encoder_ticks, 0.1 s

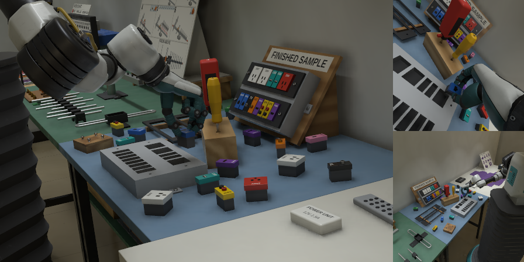R joints -35 47 127 3 -65 66, 301 -398 109, -1 -1 -100, 86 -50 0, 18, tips 15 31 124, 23 64 125, 6 64 125, -10 43 56, -22 41 51. Torso joints 443. Base. Camera -865 -1102 455, 84 48 -25, 47 -87 -10
1645,2586,3490,2082,1309,2804,18,15,31,124,23,64,125,6,64,125,-10,43,56,-22,41,51,443,0,0,2048

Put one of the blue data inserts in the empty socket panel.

1638,2577,3519,2156,1402,2589,3,16,46,119,22,54,122,6,58,122,-10,44,56,-21,41,51,443,0,0,2048
